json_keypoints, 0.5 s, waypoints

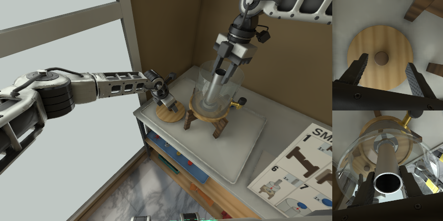R 493 -210 1039, -6 13 -99, -92 -40 0, 43. L 545 -48 833, 22 -34 -91, -84 -54 0, 70. Base. Head -3 52. Camera 116 -4 1333, 62 -3 -78, -5 -100 0
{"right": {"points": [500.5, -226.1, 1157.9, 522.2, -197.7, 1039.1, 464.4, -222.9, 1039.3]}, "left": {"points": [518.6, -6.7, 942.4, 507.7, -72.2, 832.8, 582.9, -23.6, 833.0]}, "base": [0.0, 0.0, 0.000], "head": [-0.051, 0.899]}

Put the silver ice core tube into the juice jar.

{"right": {"points": [500.7, -226.1, 1146.0, 517.7, -199.7, 1027.2, 469.2, -220.9, 1027.3]}, "left": {"points": [518.5, -6.7, 942.5, 507.6, -72.2, 832.9, 582.9, -23.6, 833.1]}, "head": [-0.050, 0.896]}
